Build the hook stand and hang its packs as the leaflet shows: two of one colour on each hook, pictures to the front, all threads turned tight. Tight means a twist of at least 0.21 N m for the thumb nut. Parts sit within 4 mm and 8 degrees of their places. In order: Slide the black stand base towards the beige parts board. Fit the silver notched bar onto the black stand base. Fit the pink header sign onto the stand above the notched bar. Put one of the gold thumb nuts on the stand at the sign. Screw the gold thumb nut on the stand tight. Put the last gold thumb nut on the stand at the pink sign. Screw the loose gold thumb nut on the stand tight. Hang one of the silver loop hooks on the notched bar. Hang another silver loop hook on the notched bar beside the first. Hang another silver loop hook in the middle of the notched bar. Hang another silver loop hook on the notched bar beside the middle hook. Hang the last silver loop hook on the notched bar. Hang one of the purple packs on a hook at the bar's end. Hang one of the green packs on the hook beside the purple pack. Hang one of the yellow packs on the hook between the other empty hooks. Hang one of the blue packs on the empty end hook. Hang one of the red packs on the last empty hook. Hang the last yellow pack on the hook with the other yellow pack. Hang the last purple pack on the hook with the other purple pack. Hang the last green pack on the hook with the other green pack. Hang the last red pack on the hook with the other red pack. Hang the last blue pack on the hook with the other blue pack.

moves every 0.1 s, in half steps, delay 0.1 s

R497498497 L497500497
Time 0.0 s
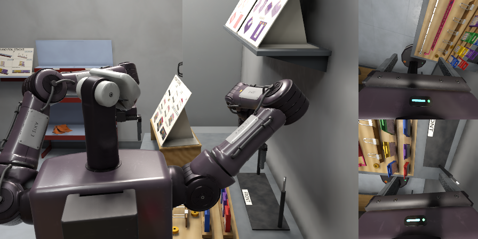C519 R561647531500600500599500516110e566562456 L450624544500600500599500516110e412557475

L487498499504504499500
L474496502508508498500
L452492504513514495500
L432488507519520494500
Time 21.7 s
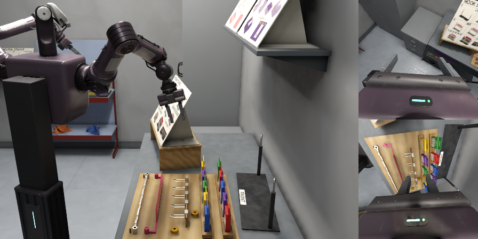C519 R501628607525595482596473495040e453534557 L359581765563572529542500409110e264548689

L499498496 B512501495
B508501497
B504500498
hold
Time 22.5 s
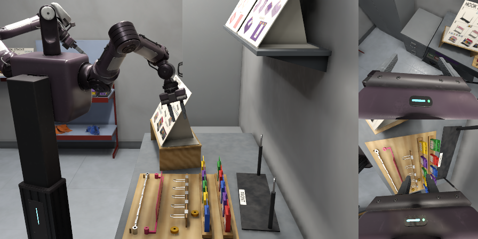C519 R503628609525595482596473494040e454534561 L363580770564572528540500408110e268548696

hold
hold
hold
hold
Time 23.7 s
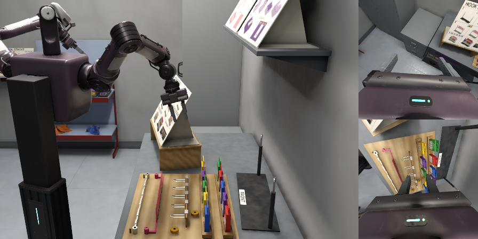C519 R504628610526595482596473492040e456534562 L363581771564572528540500408110e268548696

R583532513514536481500
R599538515520546477500
R608542516523550473500
R608542516525550472500
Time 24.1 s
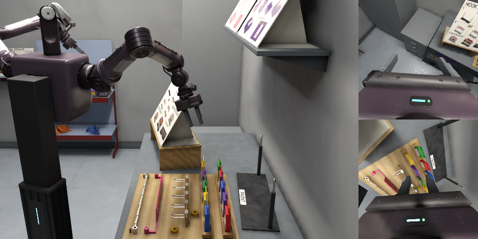C519 R524636614534592484583462460040e466539566 L363581771564572528540500408110e268548696

R606542518527550472500
R606542518529550473500
R608540517531548473500
R608540517533546474500
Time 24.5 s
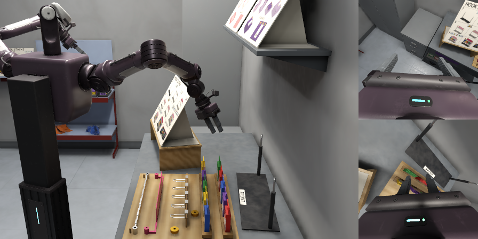C519 R548646618546588487553461425040e478550571 L363581771564572528540500408110e268548696

R608542517535548474500
R606540518535546474500
R604538518535544474500
R598536516536540476500
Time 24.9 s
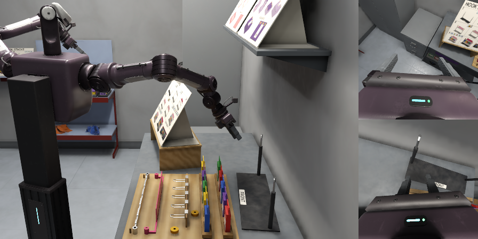C519 R573656623558581490516477404040e487564578 L364581771564572528540500408110e268548696

R585532514533534481500
R562520511525526484500
R539510508518516490500
R517502502509508494500
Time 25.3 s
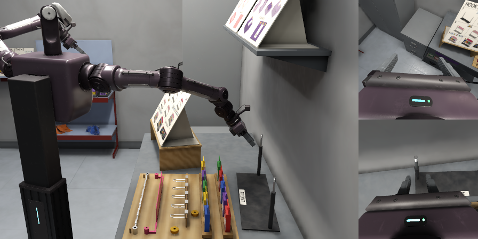C519 R590663626565575492491497400040e493577585 L364581771564572528540500408110e268548696

R504498499
hold
hold
hold
hold
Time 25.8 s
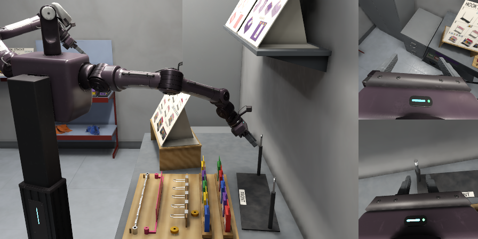C519 R591664626566575492489500401040e493579586 L363581770564572528540500408110e267548696

R496496499
hold
R496496499
hold
